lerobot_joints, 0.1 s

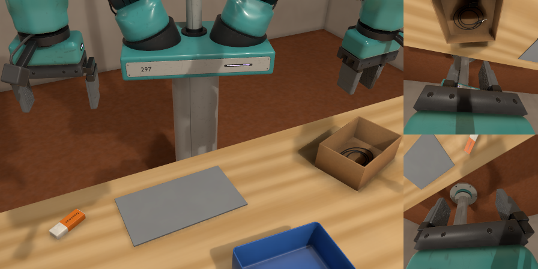R joints -6 38 85 -23 61 18, 691 -271 211, 0 0 -100, 0 -100 0, 94. L joints -6 34 97 -19 58 40, 623 258 177, -10 -6 -99, 37 -93 1, 38. Camera 1249 -99 538, -80 8 -59, 10 100 0
{"right_j1.pos": -6.2, "right_j2.pos": 37.9, "right_j3.pos": 85.1, "right_j4.pos": -22.9, "right_j5.pos": 61.3, "right_j6.pos": 18.0, "right_grip.pos": 100, "left_j1.pos": -6.0, "left_j2.pos": 34.4, "left_j3.pos": 96.9, "left_j4.pos": -18.9, "left_j5.pos": 58.0, "left_j6.pos": 40.3, "left_grip.pos": 41}

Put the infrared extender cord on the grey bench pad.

{"right_j1.pos": -6.2, "right_j2.pos": 37.9, "right_j3.pos": 85.0, "right_j4.pos": -22.9, "right_j5.pos": 61.4, "right_j6.pos": 18.0, "right_grip.pos": 100, "left_j1.pos": -2.6, "left_j2.pos": 36.7, "left_j3.pos": 96.6, "left_j4.pos": -17.5, "left_j5.pos": 56.3, "left_j6.pos": 45.3, "left_grip.pos": 41}
